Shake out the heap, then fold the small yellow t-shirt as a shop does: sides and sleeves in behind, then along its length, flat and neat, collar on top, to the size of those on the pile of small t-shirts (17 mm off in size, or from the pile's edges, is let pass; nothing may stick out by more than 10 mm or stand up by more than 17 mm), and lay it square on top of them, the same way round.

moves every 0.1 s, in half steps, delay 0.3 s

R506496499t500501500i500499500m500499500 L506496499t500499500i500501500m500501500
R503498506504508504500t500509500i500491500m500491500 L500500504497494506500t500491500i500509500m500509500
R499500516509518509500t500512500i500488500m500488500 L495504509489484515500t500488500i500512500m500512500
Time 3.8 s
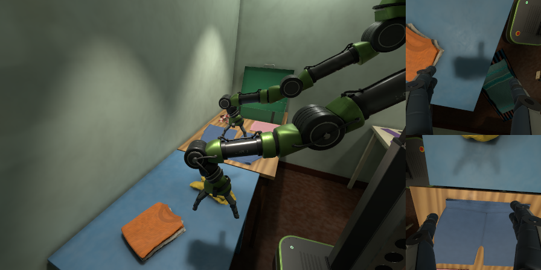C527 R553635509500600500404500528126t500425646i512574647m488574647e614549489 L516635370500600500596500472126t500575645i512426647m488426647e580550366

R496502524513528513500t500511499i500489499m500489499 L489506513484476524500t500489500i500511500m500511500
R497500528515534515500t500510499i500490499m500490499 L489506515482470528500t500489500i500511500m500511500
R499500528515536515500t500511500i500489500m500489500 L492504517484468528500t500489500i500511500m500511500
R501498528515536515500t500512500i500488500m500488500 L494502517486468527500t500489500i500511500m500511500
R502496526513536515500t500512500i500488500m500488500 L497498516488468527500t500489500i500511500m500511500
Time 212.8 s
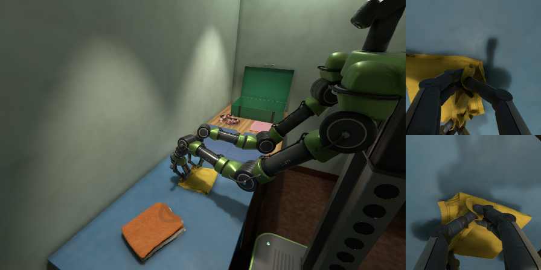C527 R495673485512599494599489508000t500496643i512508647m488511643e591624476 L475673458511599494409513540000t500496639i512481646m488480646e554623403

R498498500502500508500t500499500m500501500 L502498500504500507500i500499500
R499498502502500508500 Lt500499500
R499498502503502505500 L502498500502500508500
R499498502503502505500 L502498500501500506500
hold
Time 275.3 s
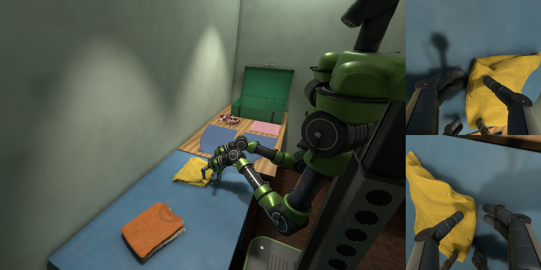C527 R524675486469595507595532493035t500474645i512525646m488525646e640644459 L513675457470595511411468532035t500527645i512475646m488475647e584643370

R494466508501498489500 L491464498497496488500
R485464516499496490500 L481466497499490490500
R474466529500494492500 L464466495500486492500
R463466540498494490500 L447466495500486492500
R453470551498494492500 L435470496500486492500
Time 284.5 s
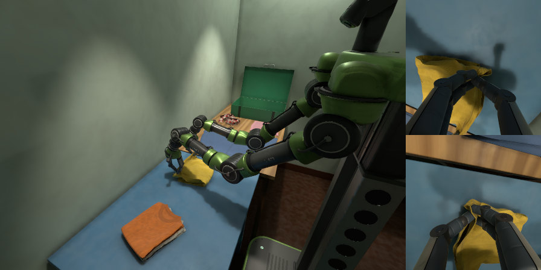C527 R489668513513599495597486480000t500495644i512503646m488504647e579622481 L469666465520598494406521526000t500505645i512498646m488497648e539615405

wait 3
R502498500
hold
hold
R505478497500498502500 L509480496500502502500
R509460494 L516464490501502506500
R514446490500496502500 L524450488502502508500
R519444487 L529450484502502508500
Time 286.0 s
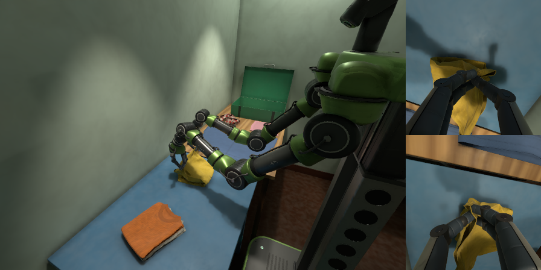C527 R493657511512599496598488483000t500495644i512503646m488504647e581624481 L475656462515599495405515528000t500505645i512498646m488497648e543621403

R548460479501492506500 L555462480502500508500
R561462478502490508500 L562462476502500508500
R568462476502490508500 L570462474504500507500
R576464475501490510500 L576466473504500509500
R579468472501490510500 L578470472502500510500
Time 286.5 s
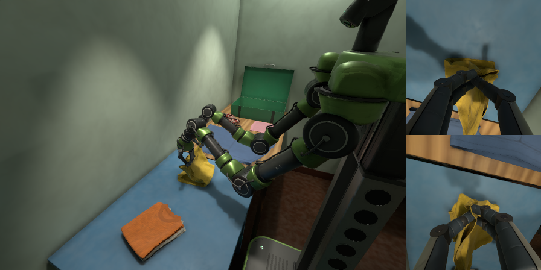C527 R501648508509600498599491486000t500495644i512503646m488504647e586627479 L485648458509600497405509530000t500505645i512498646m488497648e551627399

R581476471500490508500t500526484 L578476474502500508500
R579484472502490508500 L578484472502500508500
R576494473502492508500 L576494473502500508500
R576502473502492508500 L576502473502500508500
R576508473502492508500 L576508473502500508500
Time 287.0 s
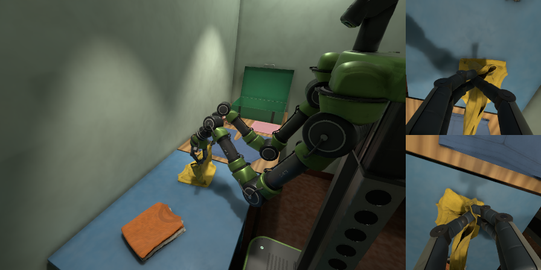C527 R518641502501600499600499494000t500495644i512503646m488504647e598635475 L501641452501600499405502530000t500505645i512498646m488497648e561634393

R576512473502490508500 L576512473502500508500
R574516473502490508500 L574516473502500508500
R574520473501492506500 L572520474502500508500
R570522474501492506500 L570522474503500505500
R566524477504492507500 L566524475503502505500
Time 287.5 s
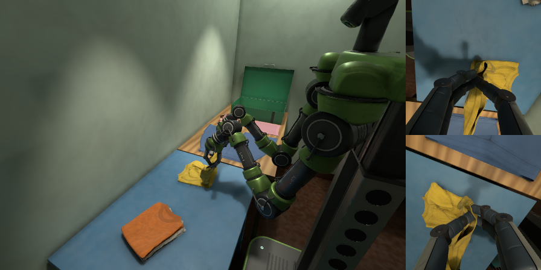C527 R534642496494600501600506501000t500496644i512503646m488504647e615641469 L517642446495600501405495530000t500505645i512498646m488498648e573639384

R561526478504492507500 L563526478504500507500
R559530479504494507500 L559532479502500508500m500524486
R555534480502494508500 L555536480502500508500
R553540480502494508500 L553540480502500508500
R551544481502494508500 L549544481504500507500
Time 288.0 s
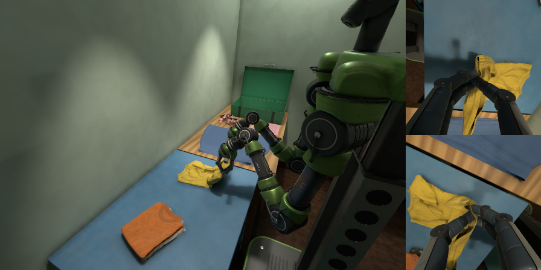C527 R549648491489599503599511507000t500496644i512503646m488504647e634644461 L532648441489599504405488530000t500504645i512498646m488498648e583643371

R549546481502494508500 L547546482504500507500
R545546482504494507500 L544546485504500507500
R542544485504496507500 L542544485502502508500
R538542486504496507500 L538542486501500506500
R534540489502498508500 L534540487501500506500
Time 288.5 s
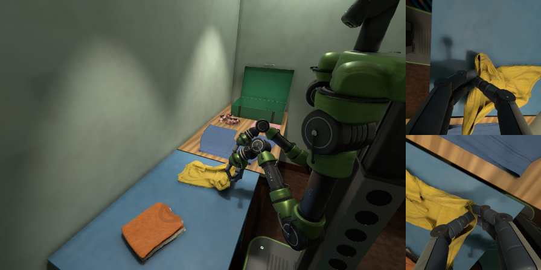C527 R560657487483598504598517512000t500496644i512503646m488505647e653641450 L543657437483598506406482529000t500504645i512498646m488498648e589644356

R530538488501498506500 L532538488
R530538488501498506500 L530538488503500505500
R528536489501498506500 L527536491503500505500
R527536491501498506500 L525536492501500506500
R523534492501498506500 L523534492501500504500
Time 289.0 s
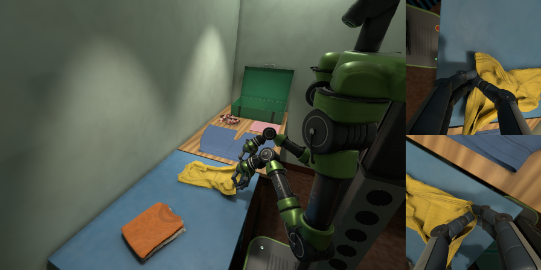C527 R567666484478597506597522515000t500496644i512503646m488505647e667636440 L551666435478597507407477529000t500504645i512498646m488498648e590643345

R519532493 L519532493501500504500
R513524495501500504500 L513524495
hold
hold
hold
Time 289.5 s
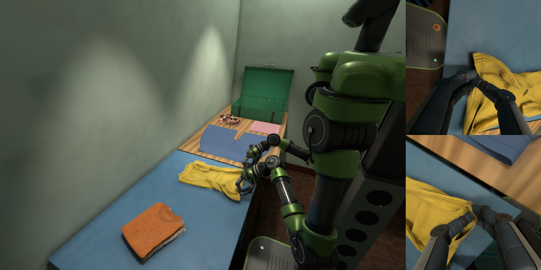C527 R572674482474596506595525516000t500496644i512502646m488505647e674631433 L555674433475596509408473529000t500504645i512498646m488498647e589641339

hold
hold
R498500500 L500500500
L498500500500500502500
hold
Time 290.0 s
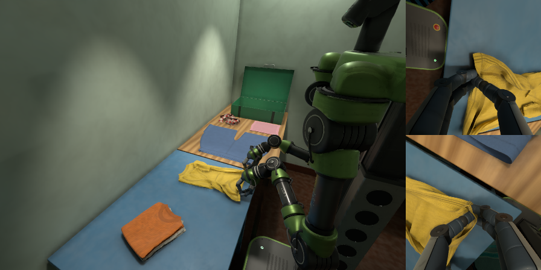C527 R573675482473596507595526516000t500496644i512503646m488505647e675630432 L556675433474596509408473529000t500504645i512498646m488498647e589641338

hold
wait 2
R504498493500504500500 L505498495500502500500
R507494488500508498500 L509496487500504500500
R510494483500512498500 L510494483500506500500
R510494483500514500500 L510494483498506500500
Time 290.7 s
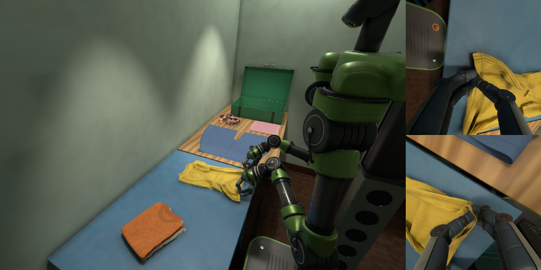C527 R572675482473596507595526516000t500496644i512503646m488505647e675630432 L555675433474596509408472529000t500504645i512498646m488498647e589641338

R512498482500514500500 L511496485498506499500
R511498485500514500500 L511498485498506499500
R511500487498512500500 L509502485498506500500
R511502487499510502500 L509504485
R513506486499510502500 L507508486500504502500
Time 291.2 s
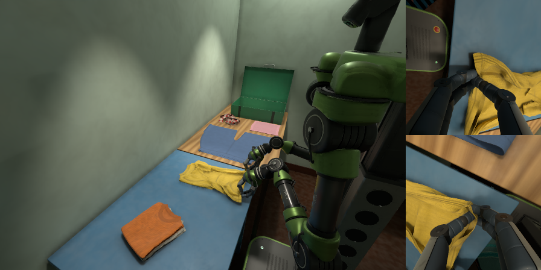C527 R574674479474596508596525508000t500496644i512503646m488504647e681628435 L557674430474596509409472532000t500504645i512498646m488498647e588640334

R513512486499512502500 L507510486500504502500
R513514486499512502500 L507514488500504502500
R512516489499510502500 L508514490499504502500
R509512494499506502500 L504512493
R503506497
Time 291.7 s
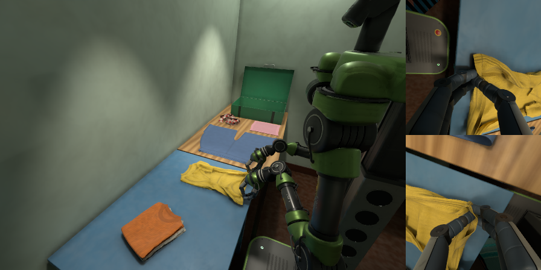C527 R577675476474596510596526499000t500496644i512503646m488504647e688624438 L559675427474596510411472536000t500504645i512498646m488498647e588639330

hold
hold
hold
hold
hold
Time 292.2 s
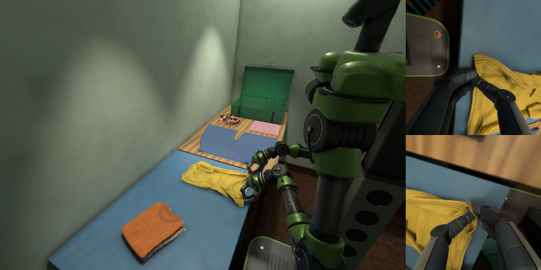C527 R578677475473596510596528494000t500496644i512503646m488504647e692623441 L560677425473596509412471537000t500504645i512498646m488498647e587638328

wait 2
R500498500500502498500t500524485i500480489m500479488 L500498500500500498500t500474483i500519489m500522487
R500498500499502496500t500512492i500491494m500490494 L500496500499500496500t500486490i500508494m500510492
R502496500497500495500t500493499i500508499m500507499 L500496500499500494500t500506498i500491499m500491498
R502498500496500493500t500483501i500518500m500515500 L502496500498500492500t500517500i500484500m500486499
R502498500t500481502i500519501m500517500 L501498498498500492500t500520502i500482502m500482500
R502498500499502494500m500513501 L503498497499500494500t500514502m500486501
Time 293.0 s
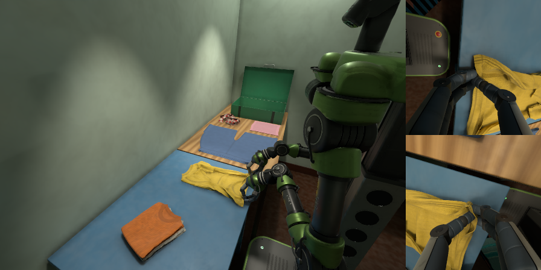C527 R578677475474596510596526493000t500496644i512503646m488505646e692623442 L560677425474596509411472537000t500504644i512497645m488497647e587638328

R502498500499500494500t500495501i500505501m500506501 L503500497499500494500t500505501i500494501m500492501
R504498499498500492500m500501500 L504500499498500492500
R506500499498496490500t500501500i500499500 L504500499498500490500m500499500
R509500496497494486500 L508500500495500489500
R513502495497492486500 L512502499495502487500
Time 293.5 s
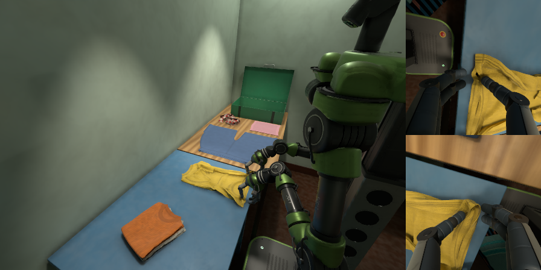C527 R579677475479597508597522493028t500477645i512522647m488522647e690624442 L561677425479597508410478538027t500523645i512479646m488479647e588638329

R516502492496492484500 L515502500495502487500
R520504491496490484500 L516504500494502485500
R522504490494490485500 L518504499494502485500
R522504490495492487500 L520504497495502487500
R522504490495492489500 L519504495497502488500
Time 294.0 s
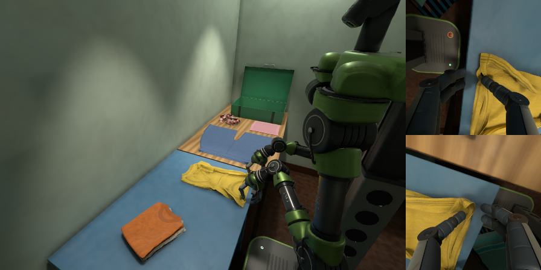C527 R582677473488599505599512497026t500478645i512521647m488521646e687626441 L563677425488599505409487539027t500523646i512479646m488479646e589639330

R524504490498492490500 L521502495498500490500
R527504491498492490500 L523504494498500490500
R527504491498494490500 L524502496496502491500
R523502492496494491500 L522504497496502491500
R517502494496494491500 L517502496496502491500
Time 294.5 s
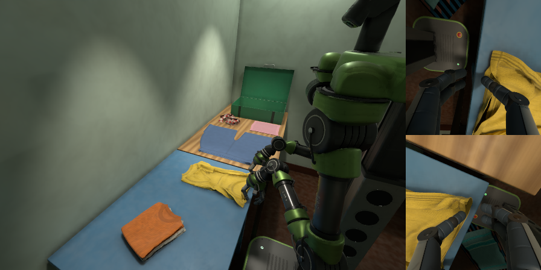C527 R586678471497600501600503503026t500478645i512521647m488521646e686626440 L567678424497600502409496540027t500523646i512479646m488479646e590639332

R512500497498492490500 L512500497498502490500
R506494500499492494500 L505494497
R503484505500490498500 L499484496499504496500
R499470513500490500500 L496472493500504500500
R497458519500490500500 L494458491500506500500
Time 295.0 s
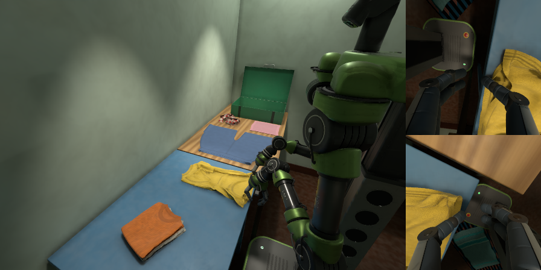C527 R591678470504600499600496509026t500478645i512521647m488521646e686626438 L572678423504600499409505542027t500523646i512479646m488479646e590640332

R494448526500492498500 L489448488500506500500
R491446529500492500500 L487444489500506500500
R493460520 L489460490
hold
hold
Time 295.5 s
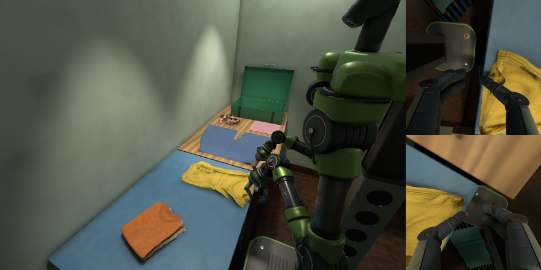C527 R591671473505600499599495516026t500478645i512521647m488521646e680628435 L570670421505600499411505545027t500523646i512479646m488479646e591640332

hold
hold
R494498500498492500500t500497500i500503500m500503500 L474500519500500502500
R487494499499484502500 L448500538
R484494500499478504500 L432500550501500504500
R484494500501476504500 L434502548501500504500
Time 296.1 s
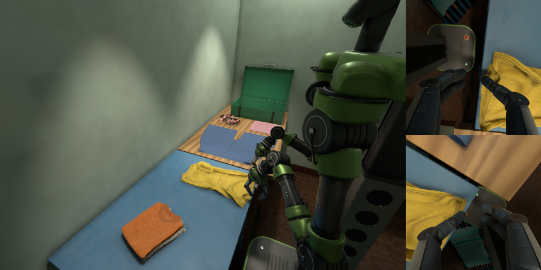C527 R590667475505600499598496517026t500478645i512521647m488521646e675631434 L569667420505600498411505546027t500523646i512479646m488479646e591640333

R484496502501476504500 L444502541501500506500
R486496501501476504500 L453504535
R486496501501478504500 L464504530503502505500
R486498501499476502500 L473508523
R487500505499472502500 L482516519501500504500
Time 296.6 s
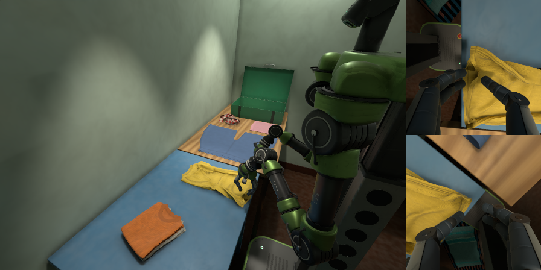C527 R587666475503600499595498532032t500475645i512524647m488524646e672633436 L557667430503600499411503546027t500523646i512479646m488479646e592642345

R486500510500468502500 L489526513
R488502511500464500500 L494536510500500502500
R488502511500464500500 L498542507
R492504510500470500500 L500540502
R492504508500476500500 L502534500
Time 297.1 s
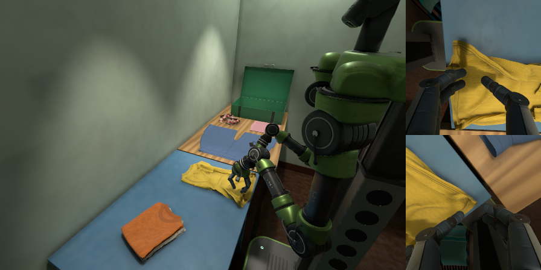C527 R584665476501600499588500548032t500475645i512524647m488524646e666636438 L551669435501600500411501546027t500523646i512479646m488479646e591643350

R494504508500480500500 L503526497
R495504505500480500500 L503518497
R499504504500484500500 L507510496
R499504502500490500500 L511504495
R500502500500494500500 L515500494
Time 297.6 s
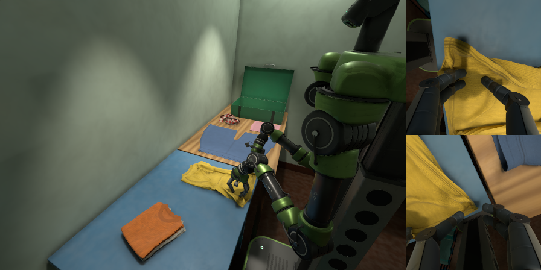C527 R582666479501600500573500569032t500475645i512524647m488524646e659639442 L551678436500600500411500547027t500523646i512479646m488479646e592643348

R500502500500494500500 L518500491
R500502500500494500500 L522500490
R500502500500494500500 L522500488
R500502500500494500500 L518500491
L515498492
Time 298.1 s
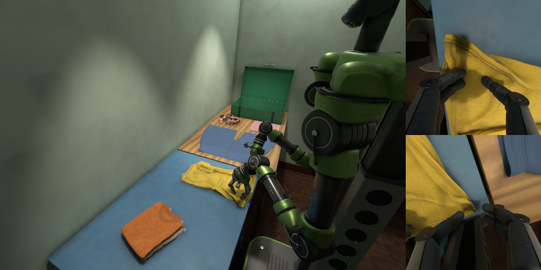C527 R581667480501600500567500575032t500475645i512524647m488524646e657640443 L553679435500600500411500546027t500523646i512479646m488479646e592643346

R500502500500496500500 L509490494
R500502500500494500500 L505482495
R500502500500494500500 L501472496
R500502500500494500500 L499464496
L494460493
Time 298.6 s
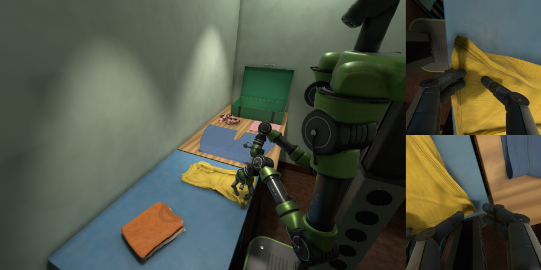C527 R581668480501600500564500577032t500475645i512524647m488524646e656640444 L556679433500600500411500546027t500523646i512479646m488479646e592642343

R500502500 L487460491
L476458487
R502502500 L467456484
L456452480
L451454479
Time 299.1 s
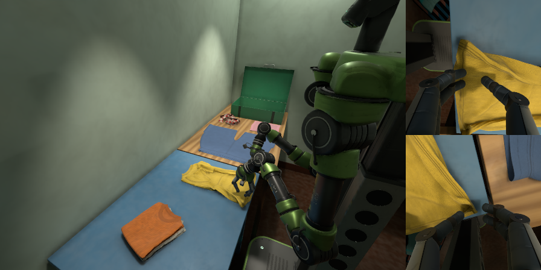C527 R581668480501600500561500579032t500475645i512524647m488524646e656640444 L555672432500600500411500546027t500523646i512479646m488479646e592642344

L463466485
hold
hold
hold
R498504499500496500500 L477496498
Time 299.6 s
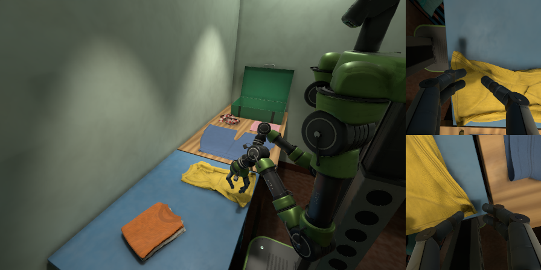C527 R581669480501600500561500579032t500475645i512524647m488524646e656640444 L547662428500600500411500546027t500523646i512479646m488479646e593643348

R494508500500494500500 L450492496
R491512498500490500500 L429490497
R492514500500490500500 L425490498
R494514500500490502500 L424492501
R496514499500490502500 L424492503
